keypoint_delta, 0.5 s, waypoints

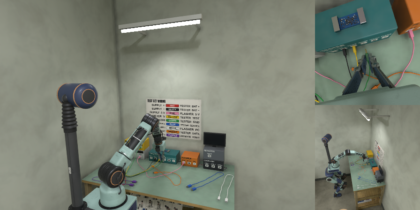R 18 706 1564, 14 93 34, 93 0 -37, 10. Base. Camera 1510, 0 15 99, 100 3 0

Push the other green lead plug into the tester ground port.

R506513518510499497492499505 B500500500
